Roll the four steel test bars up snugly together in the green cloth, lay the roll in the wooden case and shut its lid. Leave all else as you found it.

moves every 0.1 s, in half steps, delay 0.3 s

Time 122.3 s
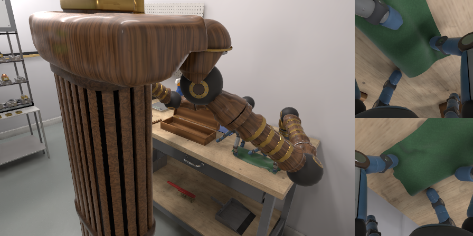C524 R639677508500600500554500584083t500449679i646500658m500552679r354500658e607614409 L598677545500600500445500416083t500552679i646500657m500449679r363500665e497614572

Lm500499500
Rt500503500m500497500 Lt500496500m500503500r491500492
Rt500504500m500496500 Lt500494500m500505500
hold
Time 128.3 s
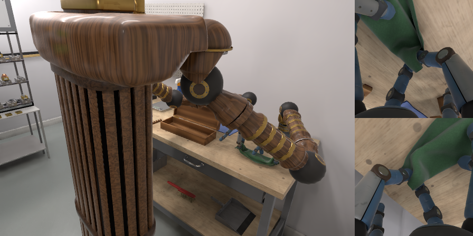C524 R637670510500600501554499584000t500485677i617500676m500504679r385500677e609611409 L599669544499600500446500416000t500514678i617500677m500495680r376500674e499611573

R496486501 L497484499
R496492499
R496494499
hold
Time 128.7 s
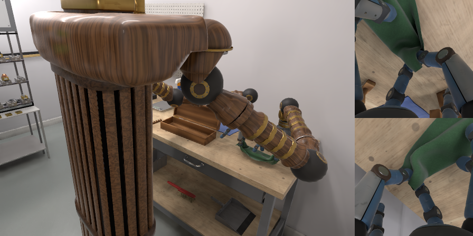C524 R637666510500600501554499584000t500485677i616500677m500504679r385500677e610610409 L600666544499600500446500416000t500514678i615500677m500495680r376500674e500610573

hold
hold
hold
hold
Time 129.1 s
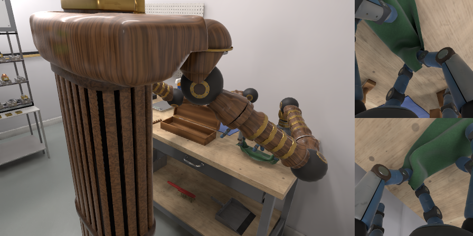C524 R637666510500600500554500584000t500485677i616500677m500504679r385500677e610610409 L600665543499600500446500416000t500514678i615500677m500495680r376500674e501610573

hold
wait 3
R480480509e509490514 L478480510e491494516
R462464520e521472516 L460464518e475496526
R450460526e526460518 L449460524e467494533
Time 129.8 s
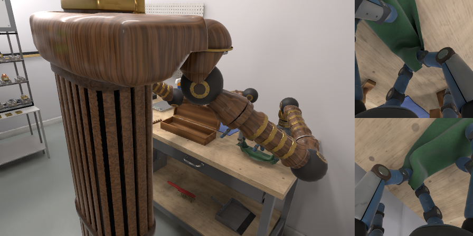C524 R637666510500600500554500584000t500485677i616500677m500504679r385500677e610610409 L600665543499600500446500416000t500514678i615500677m500495680r376500674e501610573

R446464528e529456522 L445464526e466478548
R440466530e526456527 L440466530500498500500e461460563
R435464533501498502500e518468534 L435466533e454450567
R434464534e520462539 L431464533e452444568
